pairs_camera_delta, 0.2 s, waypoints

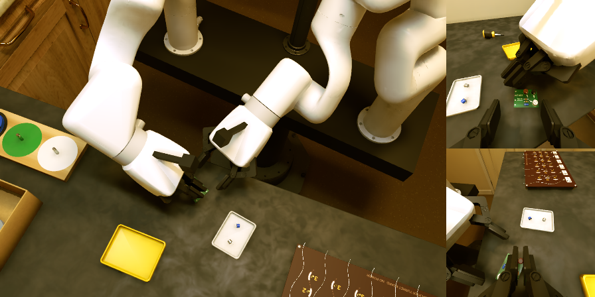R -62 81 789, 68 54 50, -35 84 -42, 7. L -21 49 828, -62 76 17, -70 -64 31, 62. Camera 1712, 2 -44 -90

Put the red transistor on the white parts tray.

R: position x=+13 y=+9 z=-8 rotation rx=-0.6 ry=+3.4 rz=+7.2 grip=-7 | L: position x=+36 y=-18 z=-6 rotation rx=+0.5 ry=+0.6 rz=+0.8 grip=+27
